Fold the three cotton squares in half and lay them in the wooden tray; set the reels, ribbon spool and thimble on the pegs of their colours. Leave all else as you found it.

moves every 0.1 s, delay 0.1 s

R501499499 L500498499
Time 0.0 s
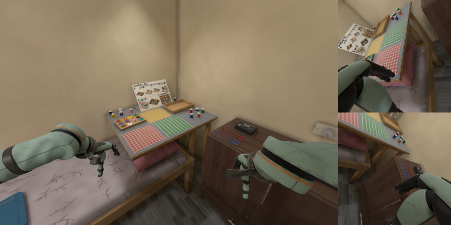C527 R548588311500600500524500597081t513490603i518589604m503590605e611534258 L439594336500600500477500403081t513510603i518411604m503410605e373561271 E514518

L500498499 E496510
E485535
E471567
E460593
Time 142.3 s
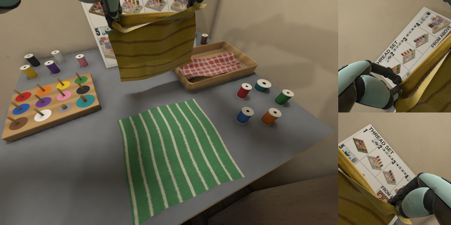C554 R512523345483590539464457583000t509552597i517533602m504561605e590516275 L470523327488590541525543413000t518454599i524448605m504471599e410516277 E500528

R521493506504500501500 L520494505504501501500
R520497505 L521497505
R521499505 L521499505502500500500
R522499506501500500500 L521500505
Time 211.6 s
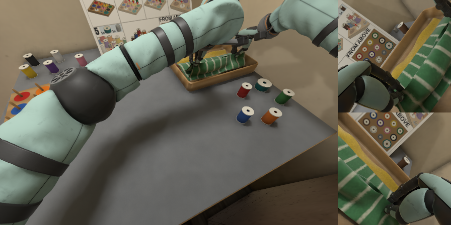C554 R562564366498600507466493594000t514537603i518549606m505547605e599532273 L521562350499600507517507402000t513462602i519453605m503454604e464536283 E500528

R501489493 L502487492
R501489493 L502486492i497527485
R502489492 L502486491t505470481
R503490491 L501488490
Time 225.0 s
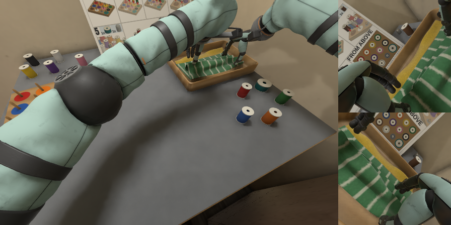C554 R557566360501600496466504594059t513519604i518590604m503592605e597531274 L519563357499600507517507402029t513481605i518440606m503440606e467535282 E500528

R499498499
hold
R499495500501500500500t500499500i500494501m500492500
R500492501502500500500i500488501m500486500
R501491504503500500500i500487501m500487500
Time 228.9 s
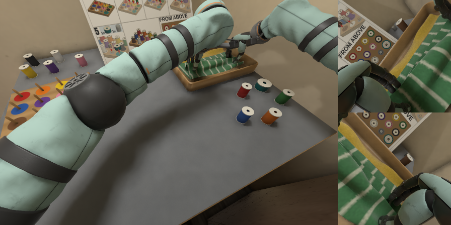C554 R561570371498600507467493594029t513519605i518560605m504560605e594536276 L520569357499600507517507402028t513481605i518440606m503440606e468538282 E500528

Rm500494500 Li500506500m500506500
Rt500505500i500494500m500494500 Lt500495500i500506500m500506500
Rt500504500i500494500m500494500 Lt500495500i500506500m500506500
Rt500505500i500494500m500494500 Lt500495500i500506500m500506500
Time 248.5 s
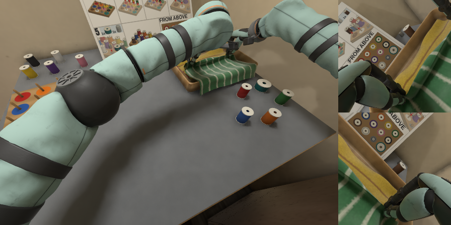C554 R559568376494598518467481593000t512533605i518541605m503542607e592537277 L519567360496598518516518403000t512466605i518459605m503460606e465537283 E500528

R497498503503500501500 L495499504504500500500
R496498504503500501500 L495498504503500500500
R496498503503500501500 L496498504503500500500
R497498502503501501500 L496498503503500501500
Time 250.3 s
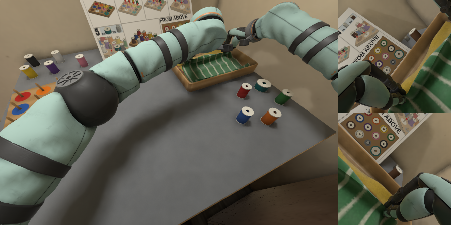C554 R557567380492597524468475591000t512533605i518541605m503542606e591538278 L517567365496597526515526405000t512466605i518459605m503460606e464538283 E500528

Rt501495498i500511500m500513500 Lt501505499i500489500m500488499
Rt501488500i500516501m500513500 Lt501512500i500483501m500488499
Rt501486500i500516500m500513499 Lt502515500i500484499m500485500
Rt500490501i500509500m500506499 Lt501511501i500491500m500492501
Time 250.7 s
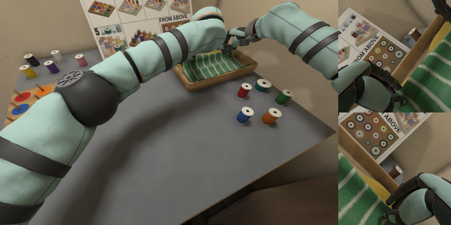C554 R557567380492597524468475591018t513525604i518555606m503555606e591538278 L517567365496597526515526405017t513475604i518445605m503446605e464538283 E500528

Rt500497500i500502499 Lt500504500i500498500
Ri500499500
R499495497 L498495497499499500500
R499490497501500501500 L498491496499499499500i500501500
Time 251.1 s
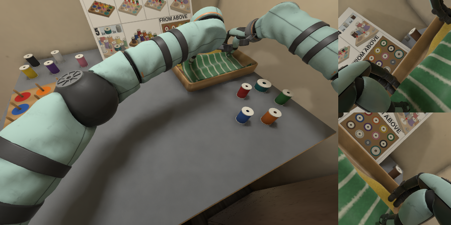C554 R557567380492597523468475591023t513521604i518557605m503557605e591538278 L517566365495597525516525405024t513479604i518442605m503442605e465537283 E500528

R500485496500500500500 L498486495499500499500
R501481495498500499500 L499482494498500499500
R502482493496499499500 L499484492495499499500
R503488491493499498500 L500489489493498499500
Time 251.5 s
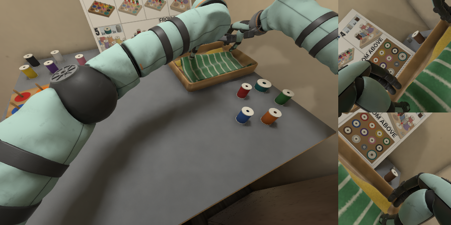C554 R558561378492597521467478592023t513521604i518557605m503557605e591535278 L517560363497598521517521404024t513479604i518443605m503442605e466534282 E500528

R504492489492499496500 L502494485491497499500
R506494486491499496500e494490502 L502494481491497498500
R507494483491499496500 L502495478491497498500
R508494481491499496500 L502496477490496498500
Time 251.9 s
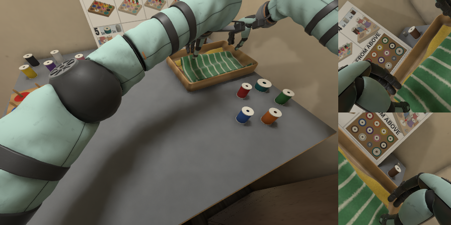C554 R561559374496599509465490593023t513522604i518557605m503557605e590531278 L519558357498600509521509403024t513479604i518443605m503442605e468532281 E500528

R508496481490498496500 L503497477490496498500
R508498483490498496500 L503498478490497497500e505494497
R506500484489499496500 L502500480489496497500e507494496
R506501484488499495500 L501501481488496496500
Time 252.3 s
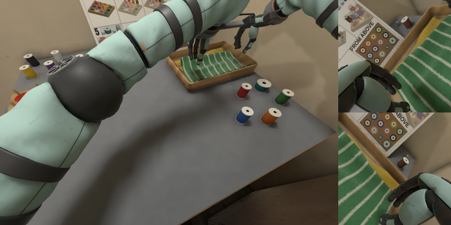C554 R565558366502600495463506593023t513522604i518557605m503557605e591529277 L521558348502600494526494404024t513479604i518443605m503442605e469531281 E500528

R506503486489498495500 L501504483488496496500
R505503488491498496500 L501504485490496497500
R503503489492499497500 L501503486492497498500
R502502491494500497500 L500502489494498499500
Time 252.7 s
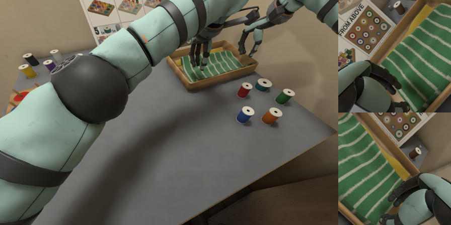C554 R568560360509597478461524589023t513522604i518557605m503557605e588527278 L523560340508597477532475408024t513479604i518443605m503442605e472529279 E500528

R501500494497500498500 L498501493496499499500
hold
hold
Rt500499500i500501500 L498498496t500501500i500499500
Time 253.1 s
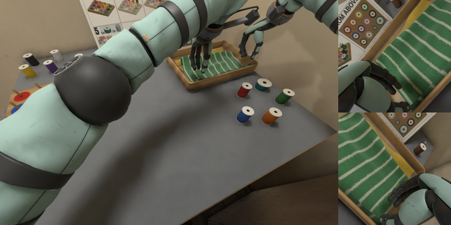C554 R569560359510596475462527588023t513522604i518557605m503557605e587527279 L523560339509596473532472410024t513479604i518443605m503442605e473529279 E500528

R500498495t500494500i500506500m500506500 L500498494502501500500t500506500i500493500m500494500
R500499492502500501500t500488500i500512500m500512500 L501499492503501501500t500512500i500488500m500488500
R501499489503500501500t500484500i500516500m500516500 L503499490503502501500t500516500i500484500m500484500
R502498488504499501500t500482500i500517500m500517500 L504499488504503501500t500517500i500483500m500483500
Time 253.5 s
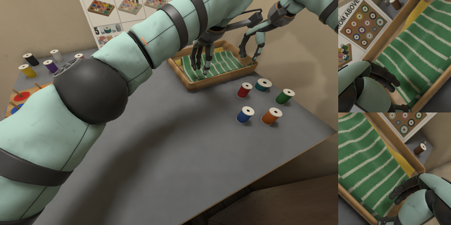C554 R569561356510597478462524589044t513511605i518568606m503568605e593527276 L524560337508597477531475408045t512489604i518432606m503432606e470531280 E500528

R501498489504499502500 L503499489505503501500
R501499491503500502500 L501500491504502501500
R500502494502500501500 L500503493503501501500
R500506495501500501500 L500506495
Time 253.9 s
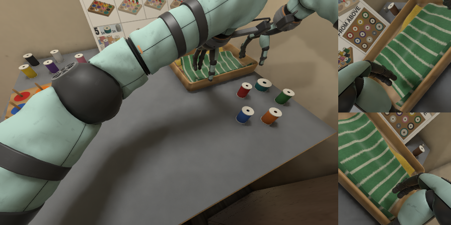C554 R570562353508598483461519590068t513499605i518579606m503580605e599528272 L526562334506598483528482406068t512501604i518420606m503420606e467534282 E500528

R500508496501500501500 L499508496
R500508498 L499508497501500500500
R500507498 L499507498
R499507498 L499507498
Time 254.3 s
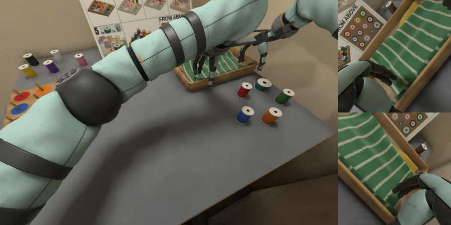C554 R570565353507598484460518590069t513498605i518579606m503580605e601530271 L526565333505599484528484406068t512501604i518420606m503420606e466536282 E500528

R499508498 L499508498
R499507499 L498508498
R499506499 L498507498
R499505498 L499505498
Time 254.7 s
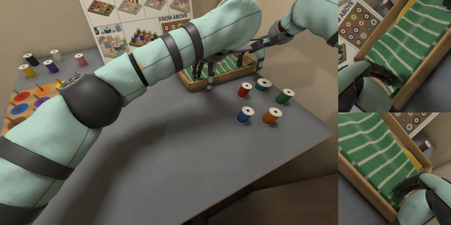C554 R570570353507598484460518590069t513498605i518579606m503580605e602532270 L526570333505599484528483406068t512501604i518420606m503420606e465539283 E500528

R499503498 L499503498
R499502498 L499502498
hold
hold
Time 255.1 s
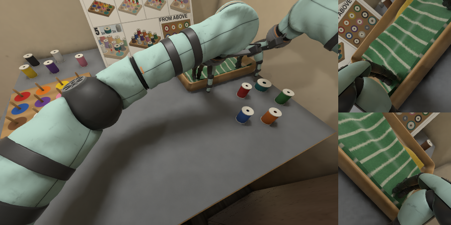C554 R570571353507599484460517590069t513498605i518580606m503580605e603533271 L526571334505599485528484405069t512501604i518420606m503420605e466540283 E500528

L498500499499500500500
hold
Rm501500501 L499500498
R499500499498500499500
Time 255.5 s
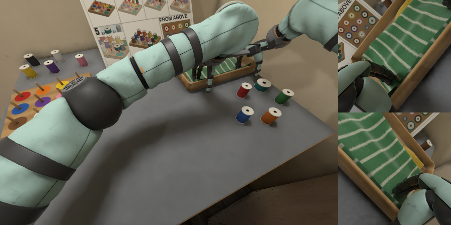C554 R570571353507599484460517590069t513498605i518579606m503580605e603533271 L526571334505599484528484405069t512501604i518420606m504420605e466540283 E500528

R499499499497500498500i500501500 L500500497
R500498499495500498500 L500500496
R501498498494500498500 L501500496
R500498497494500497500m500501500 L501500495m500501500
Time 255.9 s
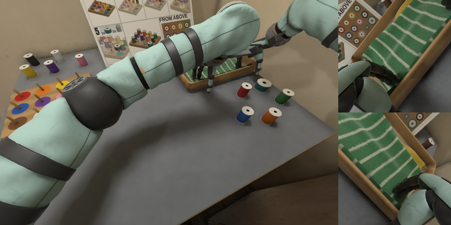C554 R571570353509597479461523589069t513498605i518580606m504580605e600532272 L526571333505599484528484405069t512501604i518420606m503419605e466540283 E500528

R500498496494500497500 L501500494498500499500
R501499496495500497500 L501499494m501502501
R501499495 L501499494
R502500494498500499500i500499500m500499501 L501500494
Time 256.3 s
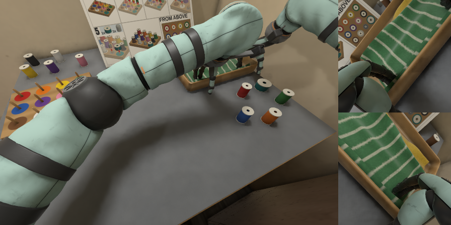C554 R571570351512596473462529588070t513498605i518581605m504581605e598531274 L527571331505598483528483406069t512501604i518420605m504419605e466540283 E500528

R502500494 L501500494
R501500495 L501500495m500502500
R501500496 L500500496m500503500
Rm500499500 Lm500504500
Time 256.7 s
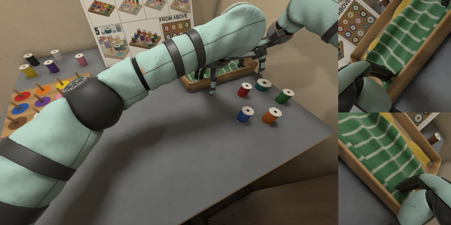C554 R572570350512595473462530587069t513498605i518580605m504580605e599531273 L528571330505598483528483406069t512501604i518420605m504419605e466540283 E500528

hold
Lm500503501
hold
Li500501500m499502501
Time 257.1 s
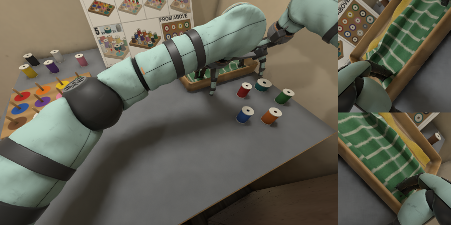C554 R572570350512595473462530587069t513498605i518580605m504580605e599531273 L528571330505598483528482406068t512501604i518420605m504421605e466540283 E500528

Rm499500500
Lm499501500
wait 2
Lm500500501
R499498499499500499500 L499498499
R498493502498501499500 L498493502i500499500m500499500
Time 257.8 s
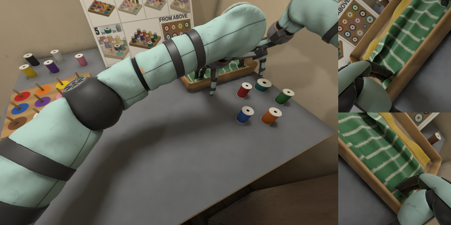C554 R572570350513595472462531587069t513498605i518580605m503580605e599531273 L528571330505598483528482406068t512501604i518421605m503421606e466540283 E500528

R497489504 L497489504499500500500
R497487503500500500500 L496486503498501500500
R498486501 L497485501498501499500
R498487500501500500500 L498484501497500499500
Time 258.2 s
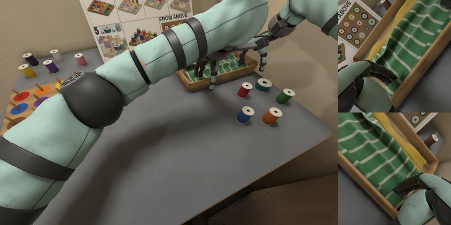C554 R571566351512595471462532587069t513498605i518580605m503580605e596529274 L527566331505598481527480406069t512501604i518420605m503420605e467537282 E500528

R498490499 L498486500
R499494499501500500500 L498492499499500499500
hold
hold
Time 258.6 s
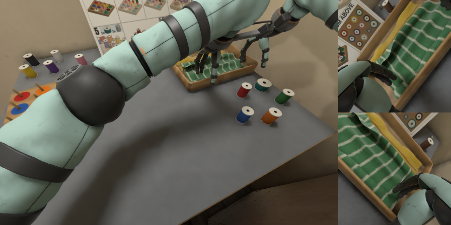C554 R571563352512595472462530587069t513498605i518580605m503580605e595528275 L527562332506597478527477407069t512501604i518420605m503420605e468534281 E500528

hold
hold
hold
R498498500t500505500i500495500m501495500 L497498500500499500500t500494500i500505500m500505500
R497498502t500510500i500490500m501489500 L496498502t500489500i500510500m500510500
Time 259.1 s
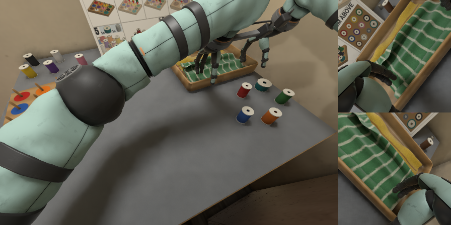C554 R571563352512595472462530587067t513499605i518579605m503579605e595528275 L527562333506597478528477407066t512500604i518421606m503421605e469534281 E500528

R497499503t500512500i500489500m500488500 L496499502t500488500i500511500m500512500
R498499503501500500500t500511500i500489500m500488500 L496499502t500488500i500511500m500512500
R498498503t500511500i500488500m500488500 L496499503501499500500t500489500i500511500m500512500
R497498503t500510500i500488500m500488500 L496498502t500490500i500512500m500512500
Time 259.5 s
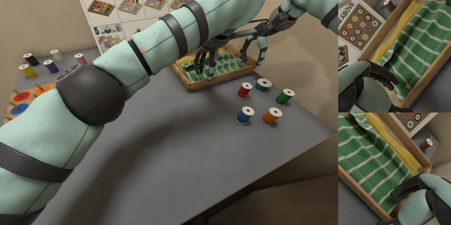C554 R570563354512595472462530588038t513513605i518564606m504563605e592528276 L526562335507597478528477407037t513486605i518435606m503436605e469533281 E500528

R497499503t500510500i500494500m500495500 L495498502t500490500i500511500m500505500
R497499503t500508500i500494500m500495500 L495498502500499500500t500497500i500506500m500505500
R498499503501500500500t501508498i500492498m500496499 L496499502t500497500i500503500
R498498502t500501500i500497500m500498500 L496499502t500497499i500504499m500503499
